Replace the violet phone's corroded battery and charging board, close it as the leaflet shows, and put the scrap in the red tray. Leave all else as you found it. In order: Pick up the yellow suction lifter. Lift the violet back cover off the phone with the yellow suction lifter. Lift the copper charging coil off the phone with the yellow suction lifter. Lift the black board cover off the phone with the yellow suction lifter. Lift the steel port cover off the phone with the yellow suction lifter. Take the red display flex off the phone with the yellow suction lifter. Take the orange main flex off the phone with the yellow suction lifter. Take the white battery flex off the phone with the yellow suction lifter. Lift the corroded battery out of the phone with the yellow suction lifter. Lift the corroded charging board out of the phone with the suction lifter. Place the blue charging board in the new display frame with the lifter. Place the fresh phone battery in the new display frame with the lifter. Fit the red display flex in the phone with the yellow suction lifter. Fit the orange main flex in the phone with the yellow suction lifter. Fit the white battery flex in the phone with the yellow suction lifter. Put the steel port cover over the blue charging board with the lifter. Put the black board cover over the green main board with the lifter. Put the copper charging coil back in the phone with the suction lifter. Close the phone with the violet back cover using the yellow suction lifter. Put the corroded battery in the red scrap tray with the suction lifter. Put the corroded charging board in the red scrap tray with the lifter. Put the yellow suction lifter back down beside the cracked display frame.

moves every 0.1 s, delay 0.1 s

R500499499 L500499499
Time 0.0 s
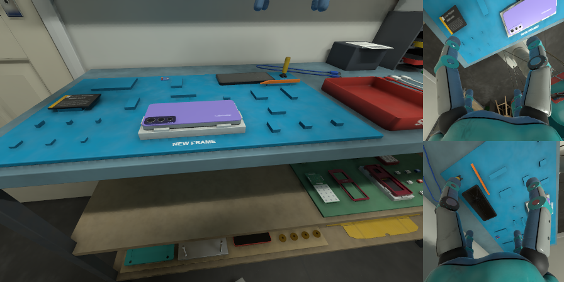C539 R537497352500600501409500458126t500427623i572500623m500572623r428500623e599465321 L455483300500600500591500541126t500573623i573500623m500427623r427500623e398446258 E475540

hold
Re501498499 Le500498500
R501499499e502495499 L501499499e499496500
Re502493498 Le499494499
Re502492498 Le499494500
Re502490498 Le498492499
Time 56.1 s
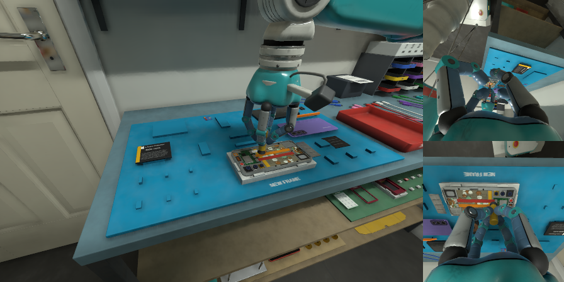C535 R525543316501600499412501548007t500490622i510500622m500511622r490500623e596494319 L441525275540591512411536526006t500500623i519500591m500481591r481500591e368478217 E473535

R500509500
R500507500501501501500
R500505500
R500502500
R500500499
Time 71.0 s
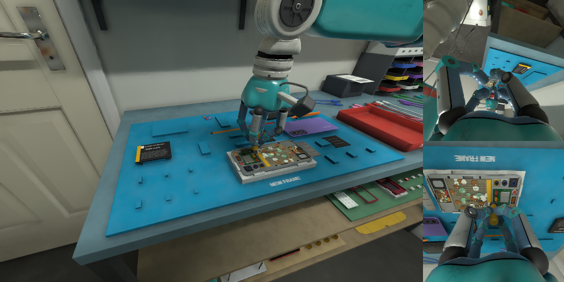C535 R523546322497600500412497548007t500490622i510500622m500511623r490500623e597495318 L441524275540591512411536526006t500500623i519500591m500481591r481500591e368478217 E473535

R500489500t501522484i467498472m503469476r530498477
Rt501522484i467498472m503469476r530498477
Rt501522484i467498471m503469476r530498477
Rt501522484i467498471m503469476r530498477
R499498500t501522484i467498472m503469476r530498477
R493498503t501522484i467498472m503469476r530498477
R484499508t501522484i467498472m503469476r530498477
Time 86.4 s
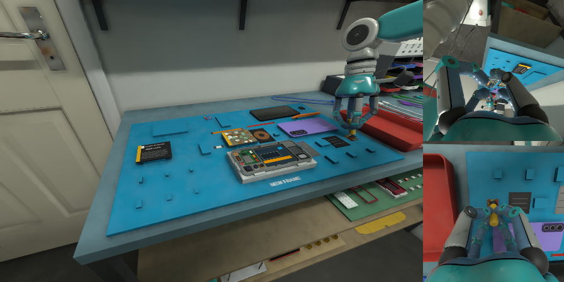C535 R595552346506593464413523544007t500490622i511500622m500511622r490500622e622477305 L441524275540591512411536526006t500500623i519500591m500481591r481500591e368478217 E473535

hold
R499497497e501493500
R495486498
R482478503503499501500
R469475508505499502500
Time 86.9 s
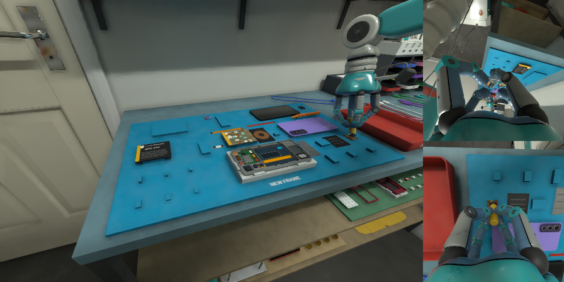C535 R594550346507593463413523544007t500490622i510500622m500511623r490500623e621475305 L441524275540591512411536526006t500500623i519500591m500481591r481500591e368478217 E473535

R460483511505499502500
R454493513505499502500
R451498514505498502500
R451498513505498502500
R451498513504499502500
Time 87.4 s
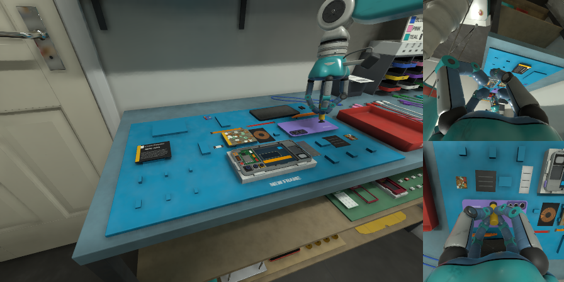C535 R572544352504596472411516543007t500490622i510500622m500511623r490500623e614477312 L441524275540591512411536526006t500500623i519500591m500481591r481500591e368478217 E473535

R451498513504499502500
R451498513505499501500
R452498513506498501500
R452498513505498502500
R452498513505499502500
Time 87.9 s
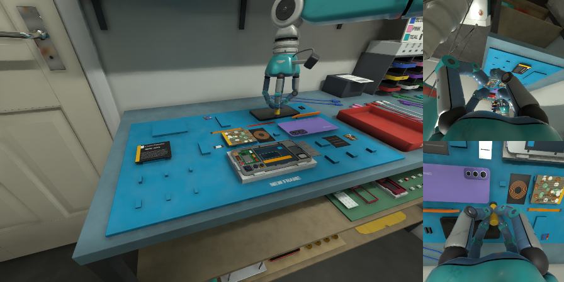C535 R547544360502598479410511542007t500490622i510500622m500511623r490500623e596484322 L441524275540591512411536526006t500500623i519500591m500481591r481500591e368478217 E473535

R452500513505499502500
R452501513505498502500
R451501513505498502500
R451499513506499502500e453498505
R452498513506499502500e452495502
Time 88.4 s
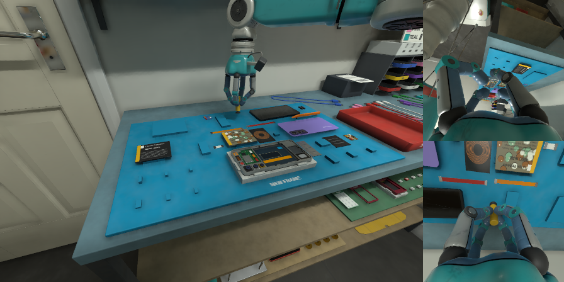C535 R517545368499599489408504540007t500490622i510500622m500511623r490500623e572487327 L441524275540591512411536526006t500500623i519500591m500481591r481500591e368478217 E473535

R455498513505498502500
R464502509504499501500
R476505506504499501500
R489503503
R498500500
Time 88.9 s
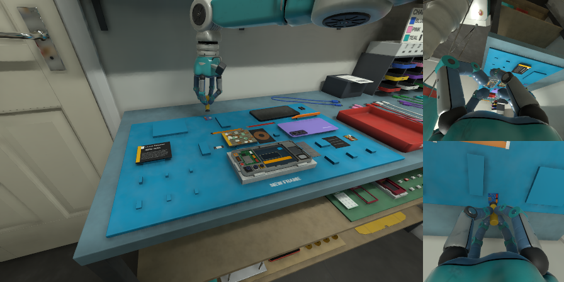C535 R497546374497600496408499538007t500490622i510500622m500511623r490500623e549486326 L441524275540591512411536526006t500500623i519500591m500481591r481500591e368478217 E473535

hold
hold
R502504498501500500500
R504509495502499500500
R504510495
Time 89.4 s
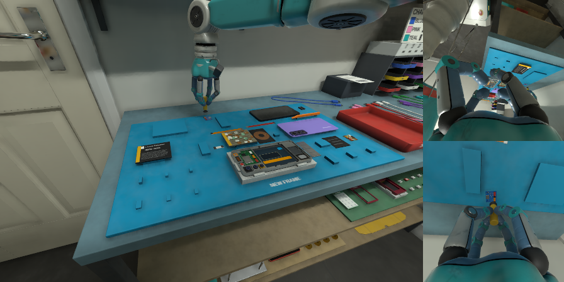C535 R495548375496600498407497538007t500490622i510500622m500511623r490500623e549487326 L441524275540591512411536526006t500500623i519500591m500481591r481500591e368478217 E473535

R503508497501500500500
R501506498
R500503499
R500501499
R500502499
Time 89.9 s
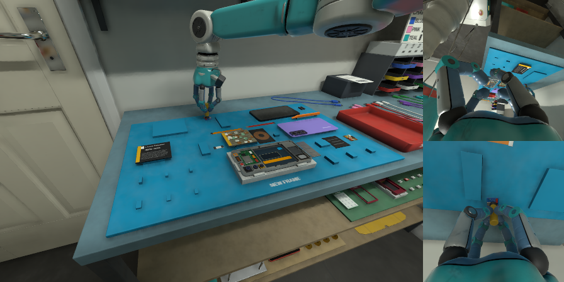C535 R496552374496600500407497537007t500490622i510500622m500511623r490500622e551489326 L441524275540591512411536526006t500500623i519500591m500481591r481500591e368478217 E473535

R499503499
R499502498
R498502498
hold
R498502498
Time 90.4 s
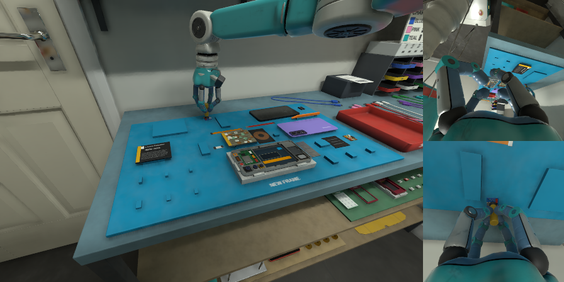C535 R496552374497600500407497537007t500490622i510500622m500511623r490500622e551489326 L441524275540591512411536526006t500500623i519500591m500481591r481500591e368478217 E473535

hold
R498502498
hold
R499500498
R500498499
R501496499
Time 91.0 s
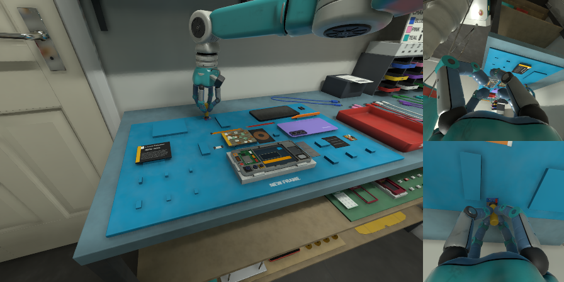C535 R496552374497600500407497537007t500490622i510500622m500511623r490500622e551489326 L441524275540591512411536526006t500500623i519500591m500481591r481500591e368478217 E473535

R501493499
R501489500
R501487500
R501491499
hold
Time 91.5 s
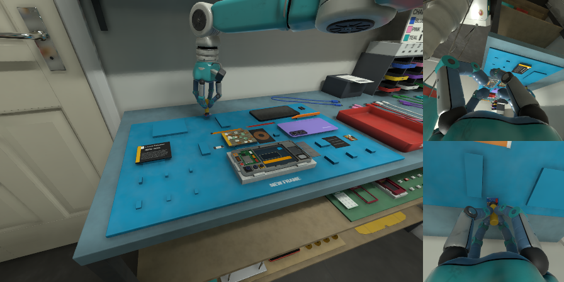C535 R496548374497600500407497537007t500490622i511500622m500511623r490500622e552488326 L441524275540591512411536526006t500500623i519500591m500481591r481500591e368478217 E473535

hold
hold
R502493498
R504488496
R508490492
R514496487
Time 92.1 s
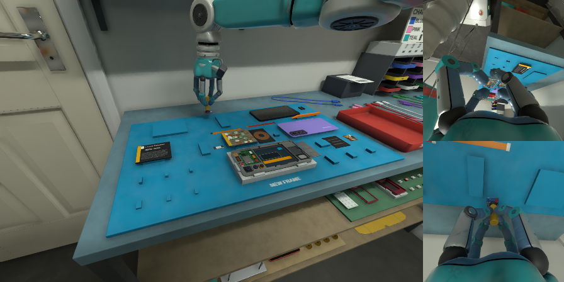C535 R497546373496600500407497537007t500490622i511500622m500511623r490500622e554487327 L441524275540591512411536526006t500500623i519500591m500481591r481500591e368478217 E473535

R524498478500501500500
R533498469500502500500e552501499
R538496463500503501500e556498496
R540494461e554496492
R540495462499502500500
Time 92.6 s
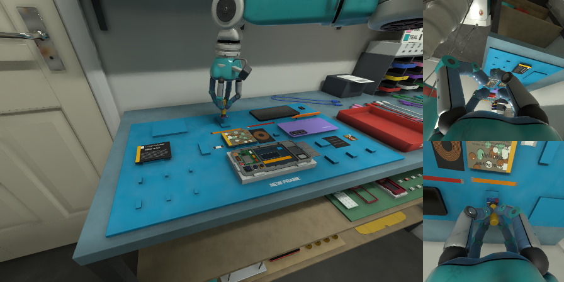C535 R511544360496600501408496539007t500490622i511500622m500511623r490500622e577487326 L441524275540591512411536526006t500500623i519500591m500481591r481500591e368478217 E473535

R540497462499503500500
R540498462
R540498462499502500500
R539499462499503500500
R538499463
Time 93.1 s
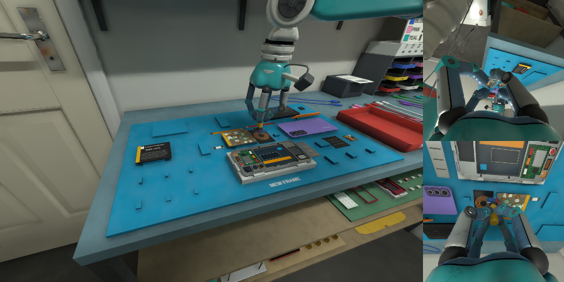C535 R533544339496600501410496543007t500490622i511500622m500511623r490500622e604483318 L441525275540591512411536526006t500500623i519500591m500481591r481500591e368478217 E473535

R531500470499501500500
R522501478499501500500
R512500489
R504499497
hold
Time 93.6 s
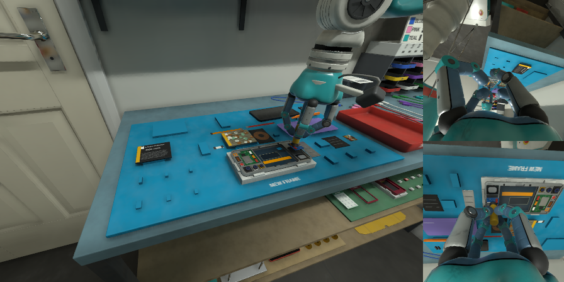C535 R547545325496600500411496545007t500490622i511500622m500511623r490500622e618477309 L441525275540591512411536526006t500500623i519500591m500481591r481500591e368478217 E473535

hold
R500503499
R500508499501501499500
R500506499
R500502499500500500500i468500474r531500475
